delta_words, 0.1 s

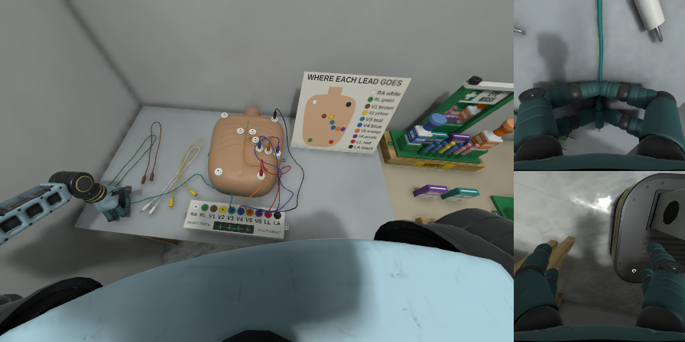R 303 929 -117, 1 100 -5, -98 0 -22, 112, tips 19 -66 131, 19 66 131, -19 66 131, -19 -66 131. L -505 669 201, 1 100 0, 30 0 -95, 0, tips 19 5 108, 19 -6 108, -19 -11 107, -19 11 107. Base. Head -9 62. Camera 1439, 0 88 47, 100 0 0

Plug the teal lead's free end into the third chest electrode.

R right 0 tipaway 0t500500500i500500500m500500500r500500500 L up 9 tipaway 0t500491493i500514489m500513490r500486490 B500500500 E500500
